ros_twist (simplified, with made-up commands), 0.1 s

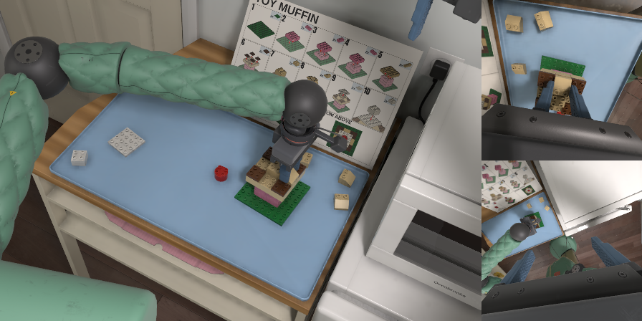R 519 -429 581, 0 0 -100, -48 -88 0, 110. L 620 -246 118, 0 0 -100, -91 42 0, 31. Camera -105 -216 1079, 60 6 -79, 17 -98 5

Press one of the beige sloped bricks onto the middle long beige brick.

right_twist: {linear: {x: 0.000, y: 0.000, z: 0.000}, angular: {x: 0.00, y: 0.00, z: 0.00}}
right_gripper: {position: 0.110}
left_twist: {linear: {x: -0.004, y: 0.002, z: -0.004}, angular: {x: 0.00, y: 0.00, z: 0.00}}
left_gripper: {position: 0.020}
